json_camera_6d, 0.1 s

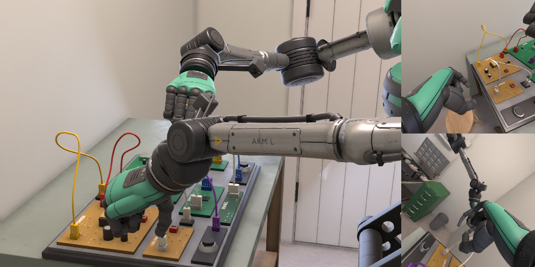R -11 22 919, -16 97 -16, 2 -16 -99, 26, tips 16 18 106, 16 75 108, 7 44 74, -10 40 66, -22 39 60. L -83 136 850, 7 76 64, 97 9 -22, 21, tips 15 -22 124, 15 -72 125, 6 -43 74, -10 -40 66, -21 -39 59. Base. Camera 514, 0 -95 -32
{"right": {"position": [-0.011, 0.022, 0.919], "rotation": [0.987, 0.161, -0.006, 0.020, -0.161, -0.987], "gripper": 0.026, "thumb": [0.016, 0.018, 0.106], "index": [0.016, 0.075, 0.108], "middle": [0.007, 0.044, 0.074], "ring": [-0.010, 0.040, 0.066], "little": [-0.022, 0.039, 0.060]}, "left": {"position": [-0.083, 0.136, 0.850], "rotation": [0.224, -0.640, 0.735, 0.972, 0.090, -0.218], "gripper": 0.021, "thumb": [0.015, -0.022, 0.124], "index": [0.015, -0.072, 0.125], "middle": [0.006, -0.043, 0.074], "ring": [-0.010, -0.040, 0.066], "little": [-0.021, -0.039, 0.059]}, "base": [0.000, 0.000, 0.000]}

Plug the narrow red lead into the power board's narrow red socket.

{"right": {"position": [-0.009, 0.015, 0.919], "rotation": [0.987, 0.158, -0.005, 0.021, -0.160, -0.987], "gripper": 0.026, "thumb": [0.017, 0.018, 0.107], "index": [0.016, 0.075, 0.108], "middle": [0.007, 0.044, 0.074], "ring": [-0.010, 0.040, 0.066], "little": [-0.021, 0.039, 0.059]}, "left": {"position": [-0.084, 0.136, 0.850], "rotation": [0.224, -0.640, 0.735, 0.972, 0.090, -0.218], "gripper": 0.020, "thumb": [0.015, -0.022, 0.124], "index": [0.015, -0.072, 0.125], "middle": [0.006, -0.043, 0.074], "ring": [-0.010, -0.040, 0.066], "little": [-0.021, -0.039, 0.059]}, "base": [0.000, 0.000, 0.000]}
